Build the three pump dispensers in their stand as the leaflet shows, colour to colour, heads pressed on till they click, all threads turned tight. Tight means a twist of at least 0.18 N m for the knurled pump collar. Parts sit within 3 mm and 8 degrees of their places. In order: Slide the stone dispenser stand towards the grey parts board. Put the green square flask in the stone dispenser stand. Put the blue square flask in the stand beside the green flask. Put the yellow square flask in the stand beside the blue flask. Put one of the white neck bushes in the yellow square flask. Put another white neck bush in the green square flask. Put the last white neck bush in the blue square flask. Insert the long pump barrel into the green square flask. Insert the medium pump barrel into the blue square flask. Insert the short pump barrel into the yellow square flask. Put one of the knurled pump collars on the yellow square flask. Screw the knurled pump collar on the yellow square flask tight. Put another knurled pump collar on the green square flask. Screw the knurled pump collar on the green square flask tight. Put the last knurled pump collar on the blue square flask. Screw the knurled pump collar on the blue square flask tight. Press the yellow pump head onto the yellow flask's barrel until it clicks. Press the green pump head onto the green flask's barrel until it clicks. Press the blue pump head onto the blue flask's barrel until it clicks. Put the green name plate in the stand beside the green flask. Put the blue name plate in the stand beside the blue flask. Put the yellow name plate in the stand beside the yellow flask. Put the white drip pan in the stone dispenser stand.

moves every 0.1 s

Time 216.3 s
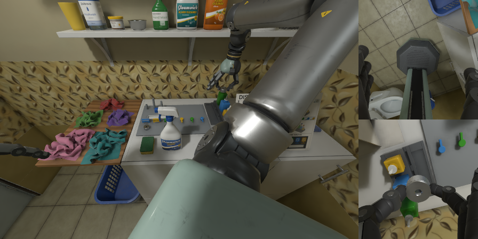C542 R562577398498600500402498522028t500476644i523583643m500522646r477579645e575495322 L402568275500600499550500587126t500576645i523426647m500426647r477426647e414486199 E439542

R525517507500518500500
R527520508500518499500
R528523508501518499500
R528524508501519500500
R529525508500518500500
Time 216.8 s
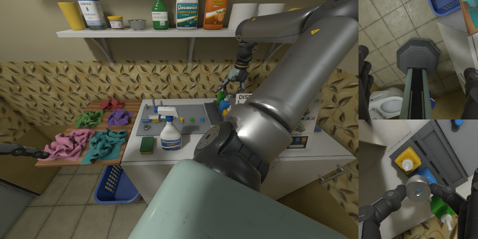C542 R577589403498600501416498555028t500476644i523583643m500522646r477579645e580504327 L402568275500600499550500587126t500576645i523426647m500426647r477426647e414486199 E439542

R527525507500517500500
R515522502501512500500
R504518495501507500500
R500509494
R500501497
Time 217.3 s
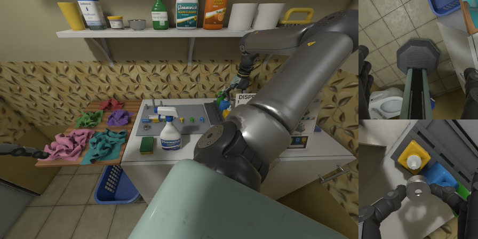C542 R582599403498600501426498567028t500476644i523583643m500522646r477579645e585511328 L402568275500600499550500587126t500576645i523426647m500426647r477426647e413486199 E439542

hold
hold
R500499498
R499499496
R498499495
